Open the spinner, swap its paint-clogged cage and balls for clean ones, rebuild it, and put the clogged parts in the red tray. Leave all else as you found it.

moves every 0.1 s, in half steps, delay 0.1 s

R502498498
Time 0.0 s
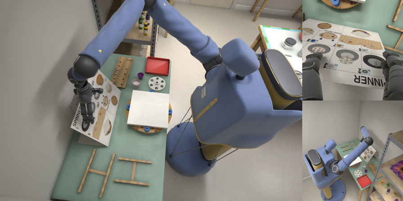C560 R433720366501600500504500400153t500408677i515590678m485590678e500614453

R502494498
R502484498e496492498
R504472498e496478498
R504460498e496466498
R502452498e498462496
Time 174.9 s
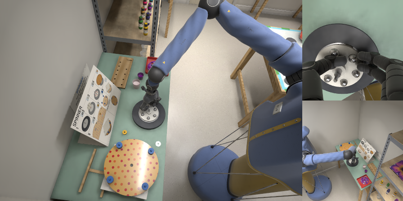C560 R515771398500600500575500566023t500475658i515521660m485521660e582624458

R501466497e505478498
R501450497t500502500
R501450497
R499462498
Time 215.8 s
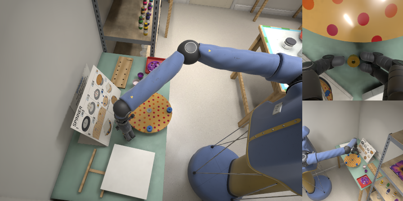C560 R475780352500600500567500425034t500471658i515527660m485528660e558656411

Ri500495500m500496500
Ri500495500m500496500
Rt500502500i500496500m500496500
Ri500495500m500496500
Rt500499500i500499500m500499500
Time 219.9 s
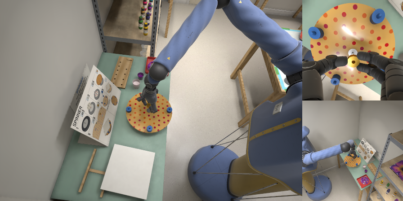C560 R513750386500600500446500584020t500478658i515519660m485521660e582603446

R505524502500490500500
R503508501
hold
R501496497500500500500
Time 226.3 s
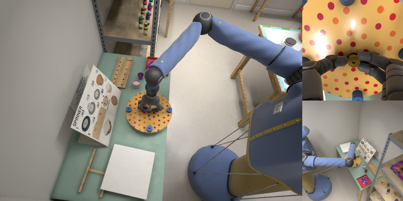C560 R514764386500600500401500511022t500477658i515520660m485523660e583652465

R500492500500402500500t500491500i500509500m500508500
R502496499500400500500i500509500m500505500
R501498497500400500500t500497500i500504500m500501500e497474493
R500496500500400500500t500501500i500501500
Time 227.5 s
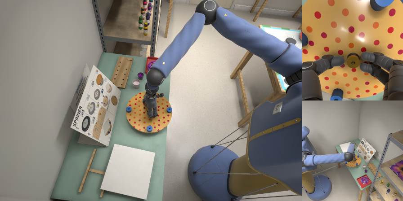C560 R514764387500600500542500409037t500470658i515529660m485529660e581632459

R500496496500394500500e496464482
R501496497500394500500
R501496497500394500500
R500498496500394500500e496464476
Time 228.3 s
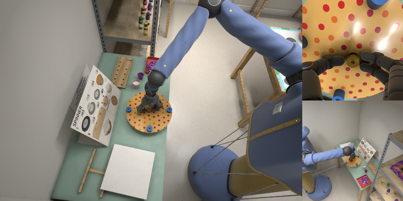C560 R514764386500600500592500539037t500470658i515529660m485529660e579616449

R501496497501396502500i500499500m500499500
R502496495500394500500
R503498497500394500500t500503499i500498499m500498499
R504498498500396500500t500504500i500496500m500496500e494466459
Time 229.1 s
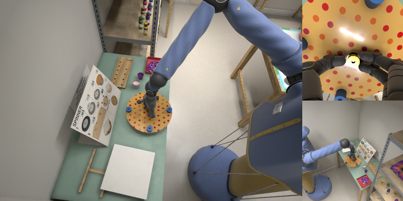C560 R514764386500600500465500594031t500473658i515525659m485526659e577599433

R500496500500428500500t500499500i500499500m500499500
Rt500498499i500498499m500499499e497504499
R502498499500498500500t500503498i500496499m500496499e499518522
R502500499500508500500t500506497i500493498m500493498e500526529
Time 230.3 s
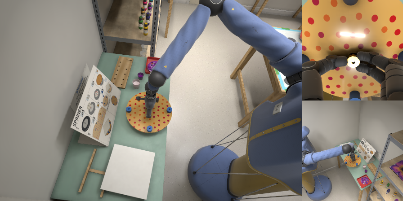C560 R514764386500600499517501598018t500478657i515518659m485518659e579613447

R500498500500606500500
R502498499500606500500
R502498499500606500500
R502498499500604500500e499544518
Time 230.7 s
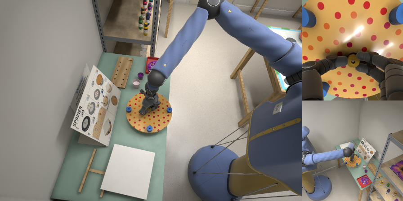C560 R514764386500600500581500559017t500478658i515518660m485518659e579621453

R502498499500604500500
R502498499500604500500
R503498501500598500500e503538516
R503498501500592500500e501518506
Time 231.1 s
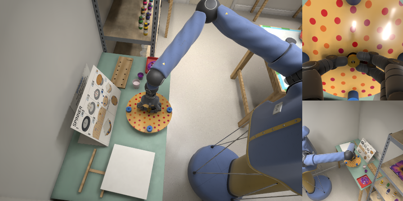C560 R513764386500600500599500487017t500478658i515518660m485518659e580630458

R504498498500588500500
R504498498500592500500e502524510
R504500498500598500500
R504498498500600500500
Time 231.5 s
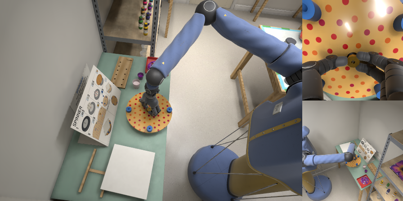C560 R514764387500600500563500422017t500478658i515518660m485518659e581635460

R504498498500602500500e504536514
R504500498501602502500
R505498498501600502500
R505498498500600500500e501538506
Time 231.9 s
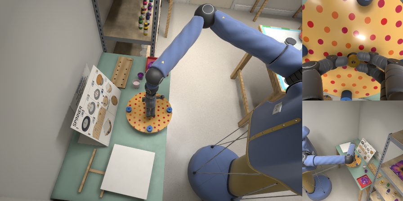C560 R514764387500600500504500400017t500479658i515518660m485518659e582641462

R503500497500600500500
R505500496500602500500e502528505
R505498496500602500500
R503498497500600500500
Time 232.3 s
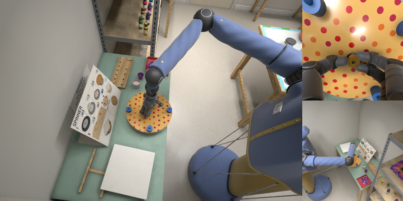C560 R514764387500600500436500423017t500479658i515518660m485518659e582647464

R503498497500600500500
R503500497500602500500e502528504
R503500497500598500500
R503498497500568500500
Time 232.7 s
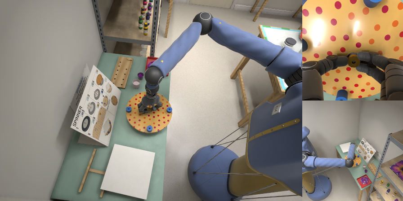C560 R514764387500600499401500486017t500479658i515519660m485519659e583653465

R503500497500530500500
hold
hold
R501498497500496500500i500496499e497490499
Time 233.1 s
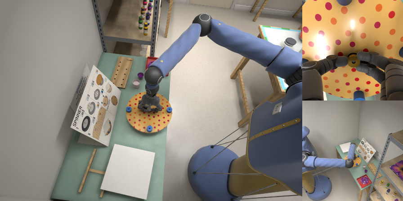C560 R514764386500600499401500517017t500479658i515519660m485519659e583656466

R501498497500494500500t500502499i500498500m500498500e497478497
R503498497500494500500t500499500i500501500m500501500e497476493
R501498497500488500500e498478495
R502500499500454500500t500498500i500501500m500502500
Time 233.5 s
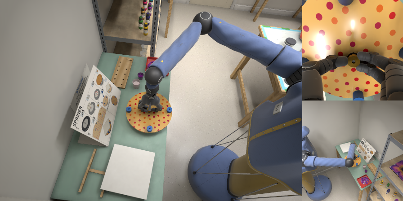C560 R514764386500600499401500515018t500478658i515519660m485519660e583652465

R502498499500420500500t500497500i500503500m500503500e495474494
R502496499500402500500t500493500i500507500m500507500
R500496496501398502500t500493500i500508499m500510500
R501500497501398502500e495476489
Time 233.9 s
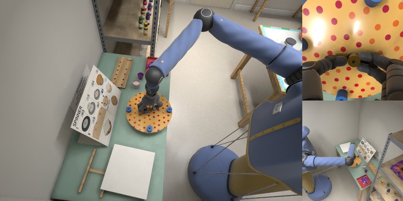C560 R514764387500600499406500467025t500475658i515523660m485522660e582646464

R497494499500400500500t500498501i500503500m500504501
R500496500502400499500m500500501
R499498498500398500500e497468488
R501498497500400500500m500499500
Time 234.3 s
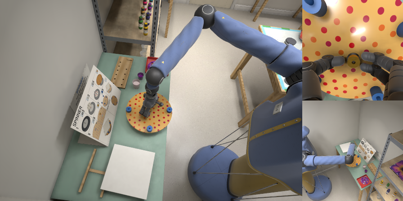C560 R514764387500600500452500412037t500470658i515529660m485530660e581640462

R499496498500400500500
R499496498500398500500e495466485
R499496498502400499500
R501496497502398499500
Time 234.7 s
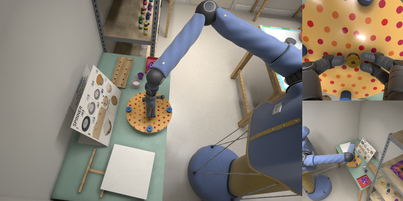C560 R514764387500600500523499403036t500470659i515529660m485529660e581633459

R500498496500396500500
R501498497500396500500e495466480
R501496497500396500500
R500496496500394500500
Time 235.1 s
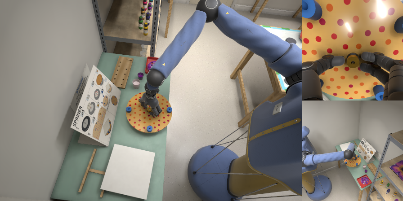C560 R514764387500600500583500445036t500470659i515529660m485529660e580625455

R500498496500394500500e495464474
R501496497501396502500
R502496495500396500500
R503496497500396500500e495464469
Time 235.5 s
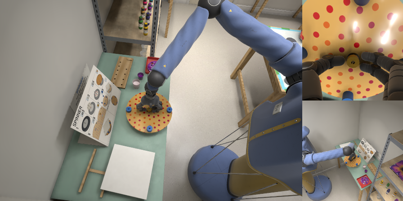C560 R514764386500600500598500518036t500470659i515529660m485529660e579616449

R501496497500396500500
R501496497500394500500
R501498497500394500500m500499500e494466463
R503498497500396500500t500502499i500498499m500498499
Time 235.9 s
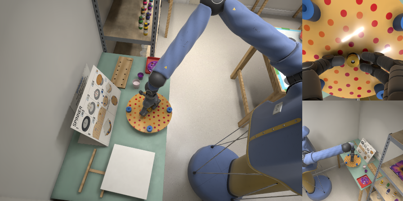C560 R514764386500600500558500582036t500470659i515529660m485529660e578608442

R504496498500394500500t500504500i500496500m500496500
R504496498500392500500t500502499i500498499m500498499
R502496499501392502500t500502500i500498500m500497500e496466452
R503498497500396500500t500509500i500491500m500490500
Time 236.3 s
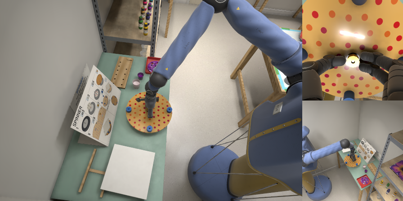C560 R514764386500600500475500597031t500473658i515526659m485526660e577598431

R501496497500402500500t500499500i500499500m500499500
R500496500500426500500t500502498i500497499m500497499e497494484
Rt500497500i500496500m500499500e498512510
Ri500496501m500500501e498522525
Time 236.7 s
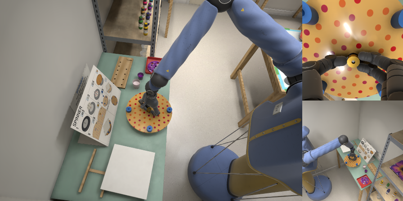C560 R514764386500600500426500567025t500475658i515523659m485522660e577594425

R501498497500504500500t500498501m500501501e498524525
R501498497500528500500t500501500m500500501e498528529
R500498496500566500500t500504499i500499499m500497499
R500498496500594500500t500507498i500497498m500495498e501562565
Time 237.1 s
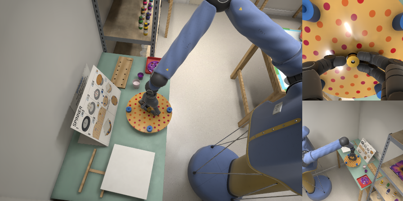C560 R514764386500600499429501570024t500474658i515519660m485522660e577597431

R501500497500604500500t500508497i500495497m500494497e503576573
R502500499500606500500
R502498499502606499500i500495498m500494498
R501498497502606499500t500506498
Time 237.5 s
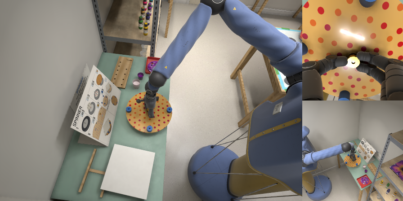C560 R514764386500600499492501600018t500478658i515518659m485519659e578609444

R502498499501604502500e503542531
R502498499501604502500
R502498499500606500500
R504500498500606500500e500548524
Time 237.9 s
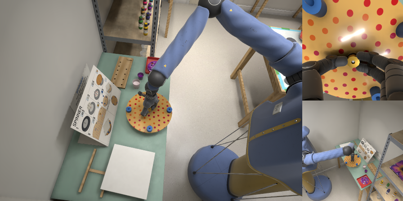C560 R513764386500600500564500577018t500478658i515518659m485518660e579617450

R504498498500604500500
R504498498500604500500e503540521
R504500498500604500500
R504500498500600500500
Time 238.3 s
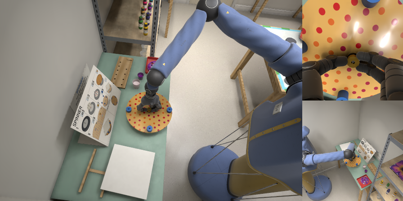C560 R513764386500600500599500512018t500478658i515518659m485518660e580626456

R504498498500594500500e503536516
R504498498500588500500e501518506
R503500497500590500500e499516503
R503500497500596500500
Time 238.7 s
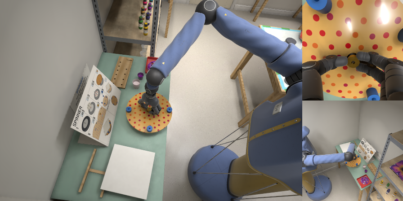C560 R514764387500600500584500446018t500478658i515517659m485519660e581632459

R503500497500600500500
R504500498500602500500e500538509
R504500498500600500500
R503498497500600500500
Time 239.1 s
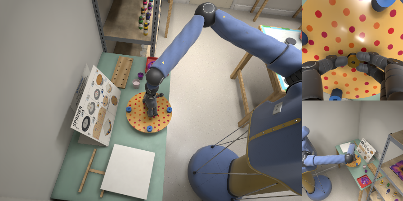C560 R514764387500600500527500404018t500478658i515517659m485519660e581638461

R503500497500602500500e501538506
R503500497500602500500
R503500497500600500500
R503500497500600500500e502528504
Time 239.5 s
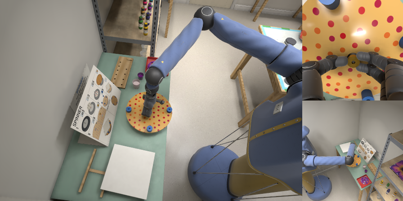C560 R514764387500600500456500410018t500478658i515518659m485519660e582645464

R503500497500600500500
R503498497500600500500
R503500497500602500500
R501500497502602499500
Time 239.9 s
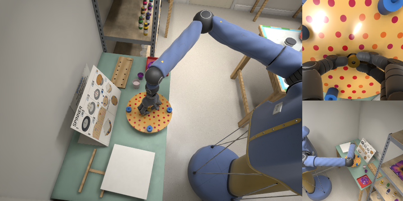C560 R514764386500600499407500463018t500479658i515518659m485519660e583651465

R501498497500580500500e501520502
R502500499500540500500
hold
hold
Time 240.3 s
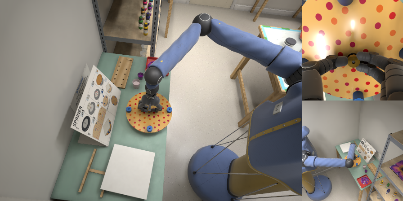C560 R514764386500600499401500516018t500479658i515518659m485519660e583655465

R502498499t500504498i500497499m500496498e498492501
R502498499501496502500t500502500i500499500m500498500e499484498
R502498499501494502500t500499500i500501500m500501500e498474495
R502498499500486500500e498472495
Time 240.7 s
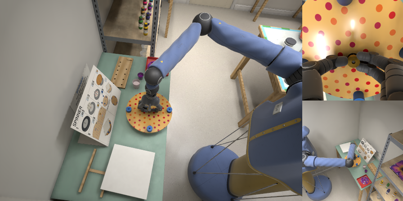C560 R514764386500600500401500516018t500478658i515518659m485519660e583653465

R502500499500454500500t500498500i500502500m500502500
R502498499500420500500t500497500i500503500m500503500
R502496499500402500500t500492500i500508500m500509500e498472495
R501498497500398500500t500494500i500509500m500510500
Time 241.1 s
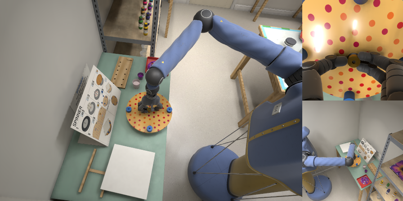C560 R514765387500600500401500485022t500476658i515521660m485521660e582648464

R499496498500398500500
R501498497502400499500i500503500m500502500e495470489
R499496498500400500500
R499496498500400500500t500499501i500499500
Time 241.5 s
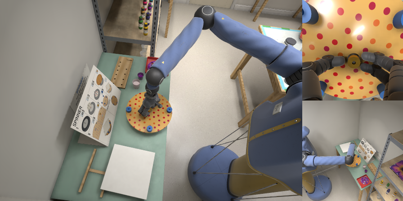C560 R514765387500600500437500422037t500471658i515530660m485530660e582641462

R500498500500400500500e497468488
R499496498502398499500
R499496498502398499500
R498496496500400500500e494470483
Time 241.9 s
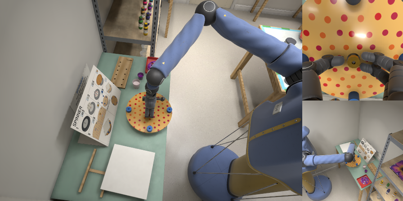C560 R514765387500600500505500400037t500469659i515529660m485529660e581634459

R499498498500398500500
R501496497500396500500
R503498497500396500500e495466478
R500496496500396500500
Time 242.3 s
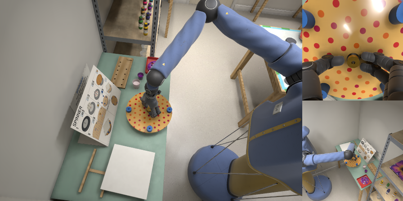C560 R514765387501600500572500430037t500469659i515529660m485529660e580627456

R500496496500394500500
R501496497500394500500e494466472
R501498497500396500500
R500496496501396502500e494462468
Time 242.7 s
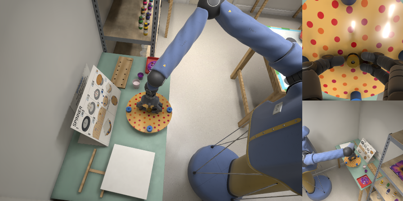C560 R514765386500600500600500500037t500469659i515529660m485529660e579618450

R501498497501394502500
R501496497500394500500
R503498497500396500500e495466465
R503496497500396500500
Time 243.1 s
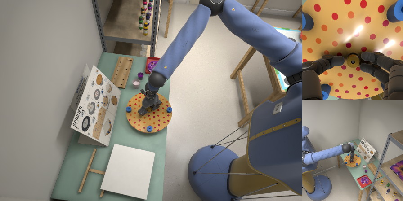C560 R514765386500600500566500576037t500469659i515529660m485529660e578607442

R503496497500394500500t500503499i500498500m500498500
R503496497500394500500t500505499i500496500m500496500
R501496497500394500500t500502499i500499500m500498500e494466452
R502496499500392500500t500502500i500498500m500497500
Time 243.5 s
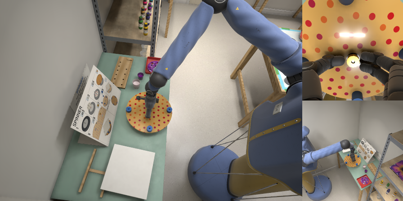C560 R514765386500600500504500600034t500472658i515527660m485527660e577601435

R502496499500396500500t500509500i500490500m500490500
R504498498500402500500t500499500i500499500m500499500e496484467
R502498499501426502500t500502499i500497499m500497499e497498488
R502498499501464502500t500496500i500495500m500495500e499514512
